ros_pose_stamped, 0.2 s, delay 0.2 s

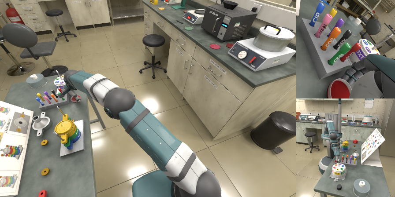R 645 505 816, 0 0 -100, 77 64 1, 52, tips 15 11 125, 21 78 126, 4 77 126. Base. Head -10 48. Camera 18 160 1427, 66 -12 -74, -17 -98 0
pose: {position: {x: 0.6450, y: 0.5047, z: 0.8159}, orientation: {x: 0.426, y: 0.905, z: 0.002, w: 0.001}}
gripper: {position: 0.0518}
thumb: {thumb_x: 0.0153, thumb_y: 0.0110, thumb_z: 0.1248}
index: {index_x: 0.0211, index_y: 0.0782, index_z: 0.1256}
middle: {middle_x: 0.0041, middle_y: 0.0773, middle_z: 0.1256}
base: {forward: 0.0000, left: 0.0000, turn_left: 0.000}
head: {pan: -0.174, tilt: 0.838}

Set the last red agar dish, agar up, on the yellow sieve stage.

pose: {position: {x: 0.6450, y: 0.5048, z: 0.8159}, orientation: {x: 0.427, y: 0.904, z: 0.002, w: 0.002}}
gripper: {position: 0.0355}
thumb: {thumb_x: 0.0154, thumb_y: 0.0177, thumb_z: 0.1239}
index: {index_x: 0.0211, index_y: 0.0739, index_z: 0.1247}
middle: {middle_x: 0.0041, middle_y: 0.0758, middle_z: 0.1256}
